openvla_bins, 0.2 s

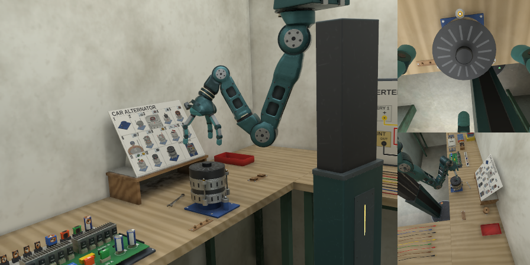R 23 24 1457, 5 98 18, 98 -9 20, 129, tips 0 -73 153, 63 36 153, -63 36 153. Base. Camera 552, -6 -98 -18

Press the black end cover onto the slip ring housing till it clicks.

128 128 128 128 128 128 255 128 124 128 131 130 129 125 130 128 128 128 128
